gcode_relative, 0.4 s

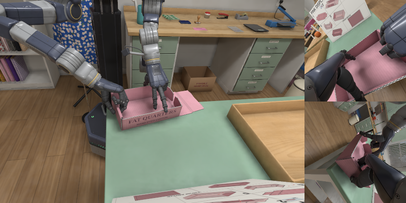R 526 -119 833, 45 5 -89, -3 100 4, 15, tips 15 32 125, 23 62 126, 6 61 125, -10 40 67, -21 39 59. L 517 32 853, -6 0 -100, -100 0 6, 96, tips 13 31 114, 24 -106 124, 5 -154 100, -10 -40 66, -22 -39 60. Base. Camera 1032 -237 1310, -68 36 -64, 41 91 8

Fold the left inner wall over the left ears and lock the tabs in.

T1 G91 G1 X0.0 Y0.0 Z0.0 A0.0 B0.0 C0.0 S14.7
T2 G91 G1 X-1.5 Y-0.3 Z-1.0 A0.0 B0.9 C0.0 S96.0
T2 M100 (middle) -0.4 3.9 4.4
